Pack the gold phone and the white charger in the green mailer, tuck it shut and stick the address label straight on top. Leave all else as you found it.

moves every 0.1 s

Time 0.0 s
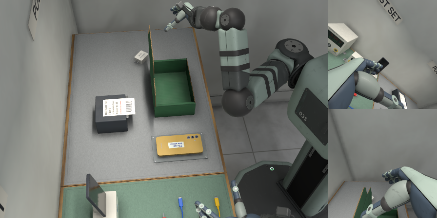C552 R508693494426565518523500597081t513490603i518589604m503590605r489590602e556703417 L535706345453496588586473544081t513510603i518411604m503411605r489410602e647686307

R501500501 L501499501
R501500502
R502502506499500499500
R503505512497499497500e497492504
R505509518496499495500e497485507
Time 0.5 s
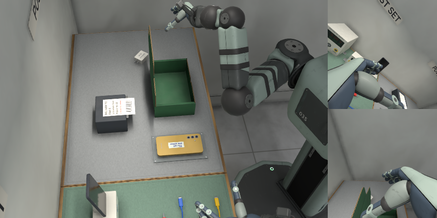C552 R508694496427566516523501597081t513490603i518589604m503590605r489590602e555701418 L535706345453496588586473544081t513510603i518411604m503411605r489410602e648686307

R507513524494498493500e495480510
R508518527493496492500e494475515
R509524528491494491500e495470518
R510530525489492490500e498466519
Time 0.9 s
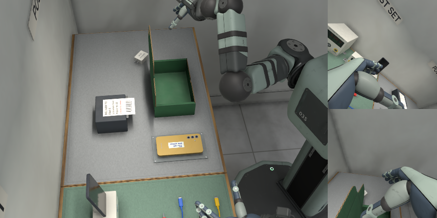C552 R511702506435575506518508598081t513490603i518589604m503590605r489590602e553691423 L535706345453496588586473544081t513510603i518411604m503411605r489410602e648686307

R511536521487490489500e499463523
R511540513486487489500e502462526
R509543504485483490500e505461529
R507543493484479492500e508461531
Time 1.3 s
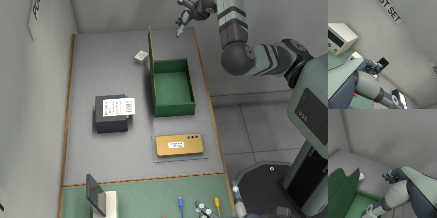C552 R515718510449583479502526597081t513490603i518589604m503590605r489590602e554675434 L535706345453496588586473544081t513510603i518411604m503411605r489410602e648686307

R505540482484477494500e511463532
R503536472485475497500e514466532
R501530464486473499500e516469531
R500523459487473501500e517473530
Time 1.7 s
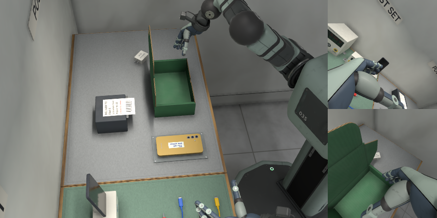C552 R517734499467577446471546584081t513490603i518589604m503590605r489590602e559660448 L535706345453496588586473544081t513510603i518411604m503411605r489410602e647686307

R500516456489474503500e517476528
R500509457490476505500e516480525
R500503460492478506500e515484523
R501500466494481506500e513489519 L501500501
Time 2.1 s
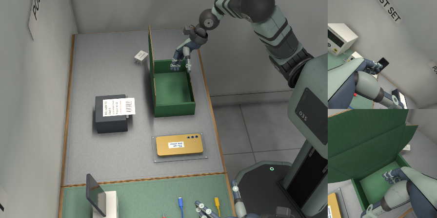C552 R517738480486567427442554561081t513490603i518589604m503590605r489590602e566651459 L535706345453496588586473544081t513510603i518411604m503411605r489410602e647686307

R502498474495486505500e510492514
R502497482497491504500e507496510
R501498491498495502500
hold
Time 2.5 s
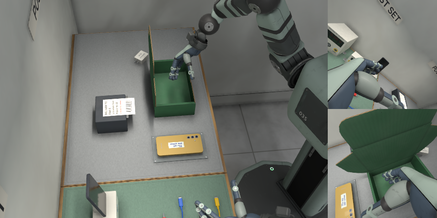C552 R518737472494563422431553549081t513490603i518589604m503590605r489590602e569648463 L535706345453496588586473544081t513510603i518411604m503411605r489410602e647686307

hold
hold
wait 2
R502499501
hold
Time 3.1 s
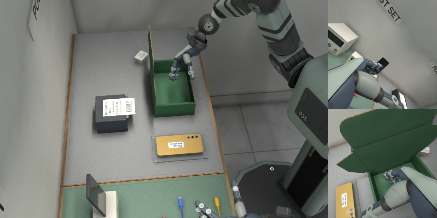C552 R518737472494562422431554548081t513490603i518589604m503590605r489590602e569648463 L535706345453496588586473544081t513510603i518411604m503411605r489410602e647686307

hold
hold
B499498499
B497492494
B492481486
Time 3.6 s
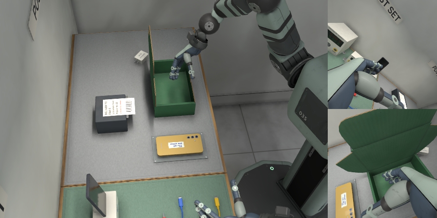C552 R518737473494563422431553549081t513490603i518589604m503590605r489590602e570648465 L534706346454496589586473544081t513510603i518411604m503411605r489410602e647686309

B486469477
R500501507 B481459469
B478451463
B475445458
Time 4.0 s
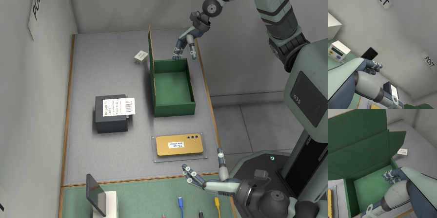C552 R521737502487562423435554554081t513490603i518589604m503590605r489590602e572648489 L527706374461496592589473536081t513510603i518411604m503411605r489410602e636686326

B473440456
B471438454
B471439454
B473442455
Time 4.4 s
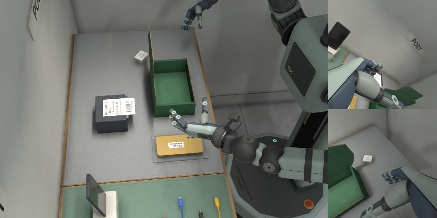C552 R531737545477562425443554562081t513490603i518589604m503590605r489590602e580648525 L520706418474496596593473524081t513510603i518411604m503411605r489410602e622686356

B476446459
B479453465
B482462471
B487472478
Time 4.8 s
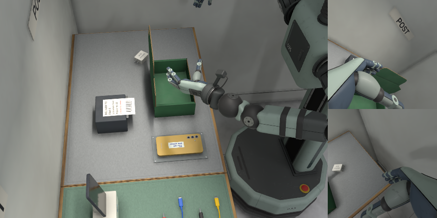C552 R543738579469562428450554568081t513490603i518589604m503590605r489590602e590648554 L518706454484497599595473514081t513510603i518411604m503411605r489410602e613686381

B493483487
hold
hold
hold
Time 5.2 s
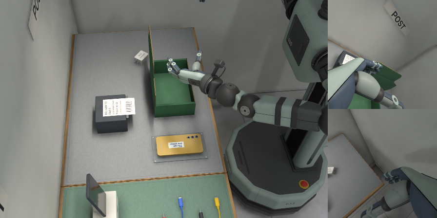C552 R546737586468562429451554569081t513490603i518589604m503590605r489590602e592648560 L518706461486496599596473512081t513510603i518411604m503411605r489410602e612686387

hold
hold
hold
hold
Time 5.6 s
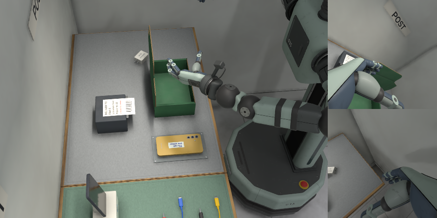C552 R546737586468562429451554569081t513490603i518589604m503590605r489590602e592648560 L519706461486496599596473512081t513510603i518411604m503411605r489410602e612686386

hold
R488506496503500506500t500501500i500499500m500499500r500499500 L510506494491502505500
R474513492507499513500t500504501i500496501m500496500r500496500 L520513489482505510500
R464520488511499519500t500507501i500493501m500493500r500493500 L525517486476507513500
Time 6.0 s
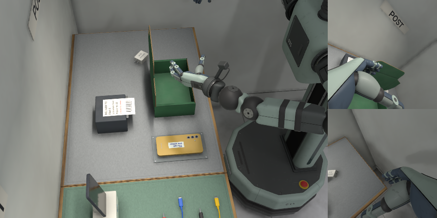C552 R541740584463563431447546571081t513491604i518587605m503588605r489588602e589650560 L522709459489508599597481512081t513510603i518411604m503411605r489410602e615685385

R459523485513498523500t500509501i500491501m500490500r500491500 L525519485474508514500
R456525483515498524500t500510500i500490500m500489500r500490500 L522521485473510515500
R455525481516498525500t500505500i500496500m500495500r500495500e460538501 L520522486474511515500
R455525477517497524500t500504500i500496500m500495500r500495500e459543494 L516523486475513515500
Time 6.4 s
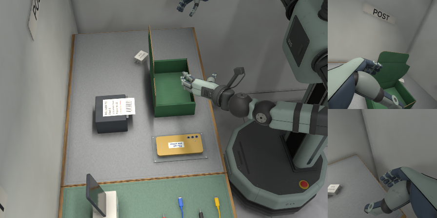C552 R522750577445560442434511575062t513502605i518576605m503577605r490577602e575662562 L532719452497542591600504501081t513510603i518411604m503411605r489410602e623684383

R457524475518496523500t500504500i500498500m500498500e463545488 L513524486475514514500
R459523471519496521500t500511500i500494500m500497500e471540482 L510525486476516514500
R462522467519496519500t500501500i500499500m500499500e482529491 L507526486477517514500
R463516460519495515500e492516514 L502527486478519513500
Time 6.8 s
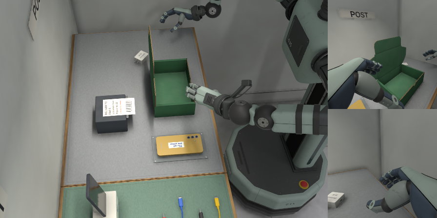C552 R504760565431555454432471568051t513509605i518572606m503574605r490574602e563678557 L536730446504571571595520475081t513510603i518411604m503411605r489410602e623681384

R464512459518495509500e497513534 L498528486479521512500
R465506458516496501500e501511544 L494528487481523511500
R466503458514497491500e502511537 L491529487482524510500
R468497464509497482500 L487528487483525510500
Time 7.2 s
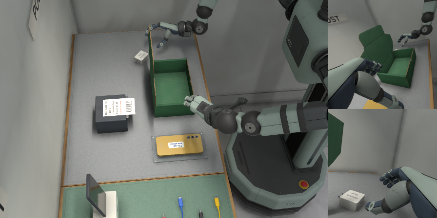C552 R489764547432563463429455555056t513505605i518573606m503574605r490574602e562682571 L534743439510588546577522441081t513510603i518411604m503411605r489410602e612678390

R472496472504498475500 L484528486484526509500
R478500482500499475500 L481528485486527507500
R485505491499500480500 L479527486487528506500
R493506497499499488500 L477526487488528505500
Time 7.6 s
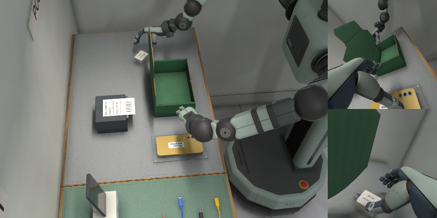C552 R479765539456582464418479553056t513505605i518574606m503574605r490574602e563682570 L526755431513597522546513412081t513510603i518411604m503411605r489410602e595683400

L476525488488527504500
L480523490491523503500
L485520492494517502500
R502499500 L493512495497509501500
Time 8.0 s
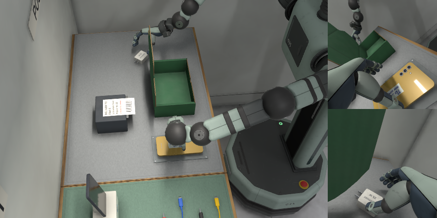C552 R479766539459584463417483552056t513505605i518574606m503574605r490574602e563682570 L517765426514599504513503401081t513510603i518411604m503411605r489410602e580697409

hold
hold
hold
L501499500
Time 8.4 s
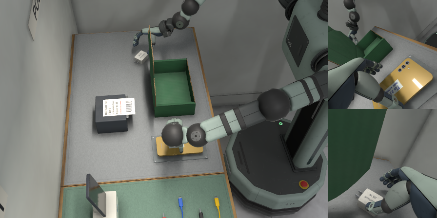C552 R479766539459583463417482552056t513505605i518574606m503574605r490574602e563682570 L517766426514599503511502401081t513510603i518411604m503411605r489410602e579699410

hold
R500504499t500502500m500499500r500499500 L502504500
R499512497500501500500t500506500i500497500m500498500 L504511499
R498518495t500501500i500499500m500499500 L505517498
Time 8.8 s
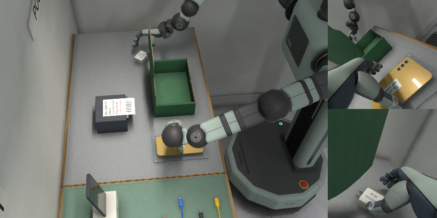C552 R479768538459584463417482553053t513507605i518573606m503573605r490574602e561683569 L517769425514599503511502401081t513510603i518411604m503411605r489410602e579700410

R497521494t500498500 L504520499
R497519494t500497500i500501500 L503519500
R498515496 L502515501
R500509497 L501508501
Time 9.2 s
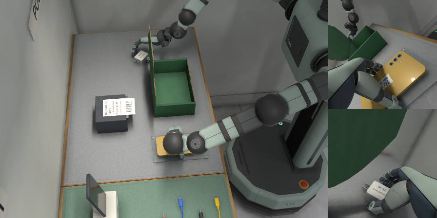C552 R477776536459584463417482553054t513506605i518573606m503573605r490574602e558690566 L518777425514599503511502401081t513510603i518411604m503411605r489410602e578705410

R501504499 L502503501
hold
hold
Rt499503500i500498500m500496500r500497500 Lt500497501i500503501m500503500r500504500
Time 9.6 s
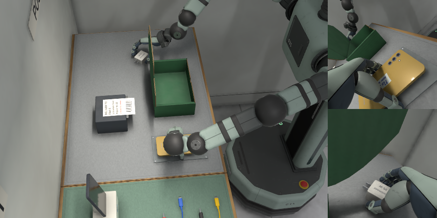C552 R477776536459583463417483553054t514506605i518573606m503573605r490573602e558690566 L518778425514599503511502401081t513510603i518411604m503411605r489410602e578706410

Rt499507500i500494500m500493500r500493500 Lt500494501i500507501m500507500r500507500
Rt499510500i500491500m500490500r500490500 Lt500491501i500506501m500510500
Rt498512500i500489500m500490500r500489500 Lt500496500i500497499m500505500r500505500
Rt498510500i500495500m500495500r500495500 Lt500499500i500497500m500501500r500505500
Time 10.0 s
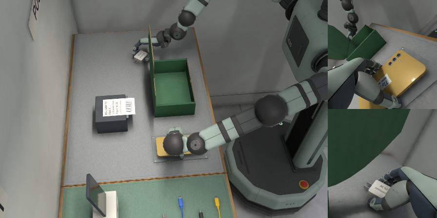C552 R477776535459583463417482553037t514514605i518564606m503563606r490565602e558690565 L518778425514599503511502401078t513505604i518413605m503417605r489417602e578706410

Rt499500500i500499500m500499500r500494500 Lt500491502i500507502m500503501r500501500
Rt500508499i500495499m500498499r500494500 Lt500481502i500514502m500505500r500502500
Rt500516496i500490498m500495498 Lt500475502i500515502m500507501r500504501
Rt501522495i500487497m500493498 Lm500507500r500505501
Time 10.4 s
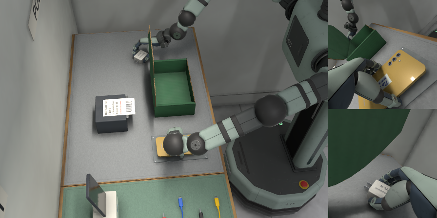C552 R476776536458583464417482553035t513515605i518563605m503563605r490563603e558690565 L518778425514599503511502401073t513503605i518417606m504417605r489417602e578706410

Lt500477501m500508500
Rt501522495i499486497m500491498r499493500
hold
hold
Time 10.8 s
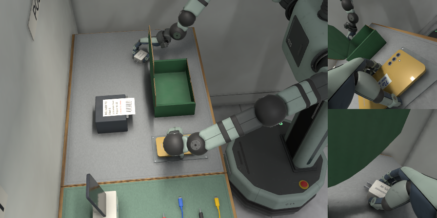C552 R476776536458583464417481553035t513515605i517563605m503562605r490563603e558690565 L518778425514599503511502401073t514503605i518417605m503418605r489417602e578706410

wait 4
L502499501
hold
hold
hold
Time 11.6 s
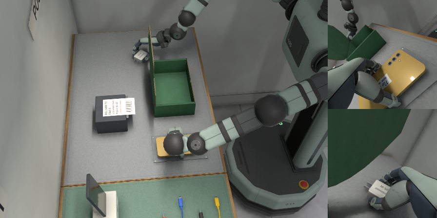C552 R476776536458583464417481553035t513515605i517563605m503562605r490562603e558690565 L518778425514599503511502401073t514503605i518417606m503418605r489417602e578705410

R504499500 L501486503499497500500
R506494501499498498500 L500473506499492500500
R509488502499496499500t502523494r500495498 L500466514500484500500
R512483502499493500500t501519496i500489498m501494499 L502467522500477500500
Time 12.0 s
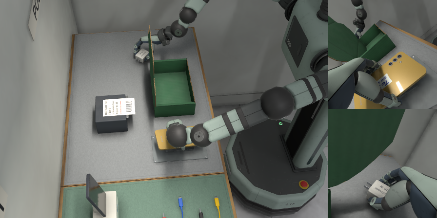C552 R479773535461584462415482549035t515515605i517563605m503561605r489560603e559688567 L517768429513599505527501404072t513503605i518416605m503420605r489419602e581695409

R518482501499489500500t500516497i500490499m501495499 L504470528500473500500
R521483500499485500500r500499499 L505475531500472500500i499514501m500504500r501503500
R522484499500483500500t499517496 L505481535500473500500e516469503
R522484498500483500500 L504485538500473500500
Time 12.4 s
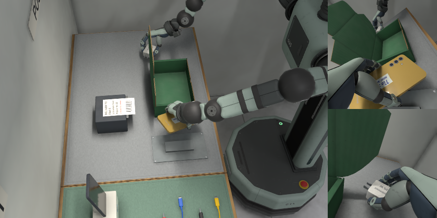C552 R487767535470584454406483530035t514514605i517562606m504561605r489560602e565680575 L519759442511599510562501422071t513502605i518416605m503421605r490420602e589678410

R522484497500483500500r500499500 L504488540500473500500
R521484497499483500500i500491498r501500500 L503491543500473501500
R521485498499483500500 L500495545500473501500
R520485498499483501500r500499500 L497498547500473500500
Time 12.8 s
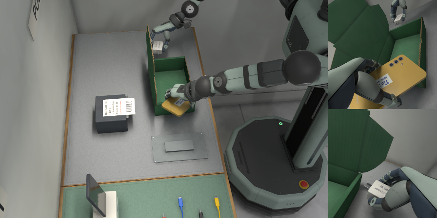C552 R496761534482583448402483507035t514514605i517562606m504561606r490561602e571676583 L518756460506599513588501452071t513502605i518416605m503421605r490420602e591669416

R519486498500483500500 L494501548500473500500
R518486498500483500500 L491503547500473500500
R517487498500485500500 L489505545501473500500
R515489498500486500500 L488505542501474501500t501478501i498515502m501503500r500503500
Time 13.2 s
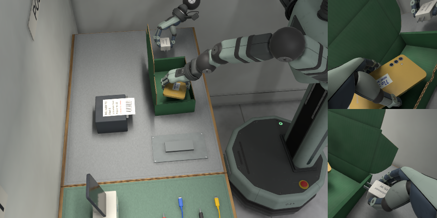C552 R504756533494584445403483484035t514514605i517562606m504561606r489561602e575673589 L514758480501599514599501489071t513502605i518416605m503421605r490420602e585666435

R513490498500488500500 L490503535500477501500
R511492498500490500500 L492502528500481500500
R507495498 L496500515501489500500
R503497499500498500500 Lr500504500
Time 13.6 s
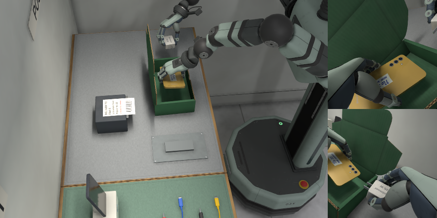C552 R507753533500583445405483473035t514514605i517562606m504561606r489561602e577673591 L510759490497599514599501511071t513502605i517416605m503421605r489421602e581669451

L501499498
L501499499500500500500
hold
hold
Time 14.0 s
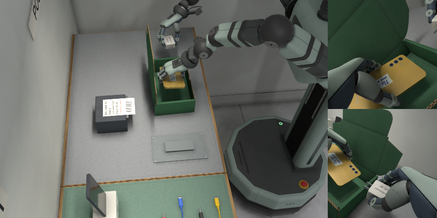C552 R507753533501583445405483473035t514514605i517562606m504561606r489561602e577673591 L510759490498599514599501511071t513502605i517416605m503421605r489422602e581669452

L502498499
hold
R501499497
R501499496
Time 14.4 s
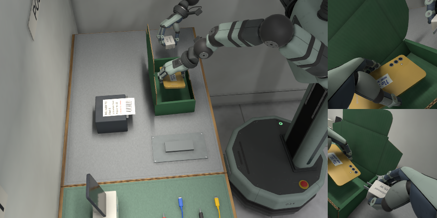C552 R507753532501583445405483473035t514514605i517562606m504561606r489561602e577673591 L510759490498599514599501511071t513502605i517416605m503421605r489422602e581669452

L501499499
hold
hold
hold
L499508505
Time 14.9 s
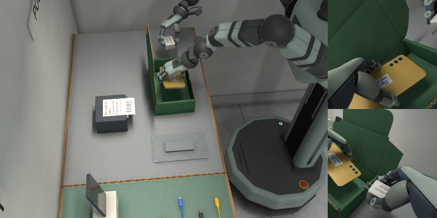C552 R507753532501583445405483473035t514514605i517562606m504561606r489561602e577673590 L510759490497599514599501511071t513502605i517416605m503421605r489422602e581669452

L498518509500499500500
L498527507
L499530502
L501529499
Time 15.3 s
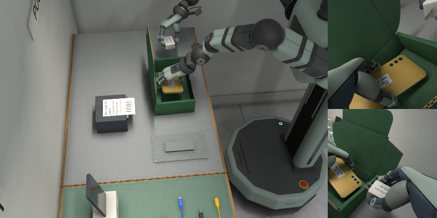C552 R507753532501583445405483473035t514514605i517562606m504561606r489561602e577673590 L509771492498599513599501512071t513502605i517416605m503421605r489422602e577676455

L502524499t499479501i500516502
L502517499
L502512499t500484501i500512502m501502500
L501506500t500495501i499504501m500501500r500501500
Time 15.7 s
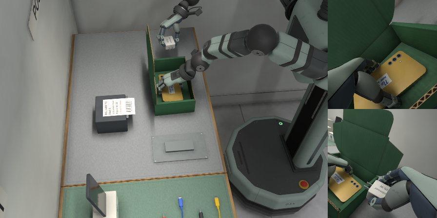C552 R507753532501583445405483473035t514514605i517562606m504561606r489561602e577673590 L509777492497599514599501512071t513503605i518416605m504421605r489421602e574681456

Lt501500500i499500500m500499500r500501500
Lt500500501i499499500r501500500
Li500499500m500498500r500499500
Lt500499500i500499500m500498500
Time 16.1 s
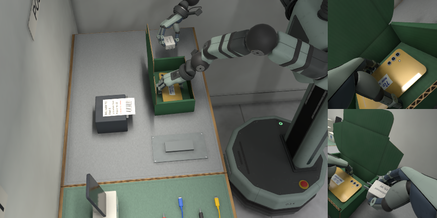C552 R507753532501583445405483473035t514514605i517562606m504561606r489561602e577673590 L509778493497599514599502512075t513505605i517414605m503420605r489420602e574681456

Lt500501500i500497500m500496501r500497500
Lt500505499i500496499m500489501r501492500
Lt500505498m500487500r501489500
Lm500487499r501493500
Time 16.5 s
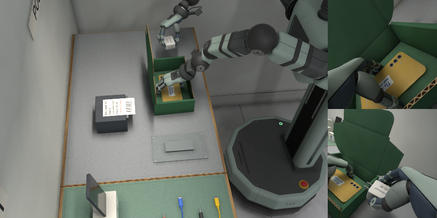C552 R507753532501583445405483473035t514514605i517562606m504561606r489561602e577673590 L509778493497599513599502512081t513509603i517411604m504410605r489410602e574681457

Rt501517497m499495498 Lr500498500
Lt499501500
hold
Lm499500500
Lm499501500
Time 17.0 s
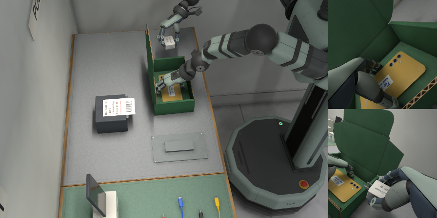C552 R507753532501583445405483473035t514514605i517562606m502561605r489561602e577673590 L509778493497599513599501512081t512511603i517410604m503405604r489410602e574682457

Lm499502500
Lm499503501
Lm499504501
Lm499505501
Lm500505501
Lm500505501
Lm500505501
Lm500506501
hold
hold
Lm500505502
hold
hold
hold
hold
hold
Lm500504500
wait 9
Lm500503501
Rt500517497m501495499r500498499
